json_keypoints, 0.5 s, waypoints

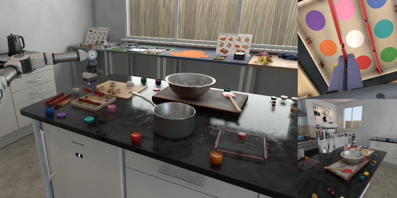R 857 13 69, 0 0 -100, -99 11 0, 3. Base. Camera -189 -990 557, 80 48 -36, 51 -86 0
{"arm": {"points": [857.5, 12.9, 189.0, 868.8, 11.9, 69.0, 846.0, 14.4, 69.1]}, "base": [0.0, 0.0, 0.000]}

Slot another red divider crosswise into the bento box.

{"arm": {"points": [865.5, 0.9, 177.2, 875.5, 0.7, 57.2, 855.5, 0.6, 57.2]}}
